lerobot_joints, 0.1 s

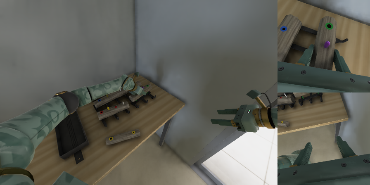R joints 106 64 -114 107 -77 38 -43, 522 -217 193, 34 61 -71, 87 -49 0, 66. L joints 66 34 -68 71 -137 50 -1, 687 199 87, 61 -28 -74, -42 -91 0, 51. Torso joints 332. Base. Head 20 41. Camera 148 28 576, 71 25 -66, 34 -94 0
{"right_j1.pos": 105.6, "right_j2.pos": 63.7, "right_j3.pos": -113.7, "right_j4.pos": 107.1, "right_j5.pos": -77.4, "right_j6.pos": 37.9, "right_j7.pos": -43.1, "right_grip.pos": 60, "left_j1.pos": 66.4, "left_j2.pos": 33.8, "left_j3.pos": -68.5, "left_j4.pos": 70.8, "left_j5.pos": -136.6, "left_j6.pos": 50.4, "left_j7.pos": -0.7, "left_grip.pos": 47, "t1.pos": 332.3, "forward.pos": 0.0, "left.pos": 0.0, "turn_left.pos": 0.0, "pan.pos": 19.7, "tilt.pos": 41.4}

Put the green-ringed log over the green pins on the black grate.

{"right_j1.pos": 105.6, "right_j2.pos": 63.8, "right_j3.pos": -113.7, "right_j4.pos": 107.2, "right_j5.pos": -77.5, "right_j6.pos": 37.8, "right_j7.pos": -43.1, "right_grip.pos": 60, "left_j1.pos": 66.1, "left_j2.pos": 33.9, "left_j3.pos": -68.3, "left_j4.pos": 71.3, "left_j5.pos": -137.1, "left_j6.pos": 50.3, "left_j7.pos": 0.0, "left_grip.pos": 38, "t1.pos": 332.5, "forward.pos": 0.0, "left.pos": 0.3, "turn_left.pos": 0.0, "pan.pos": 19.6, "tilt.pos": 41.4}
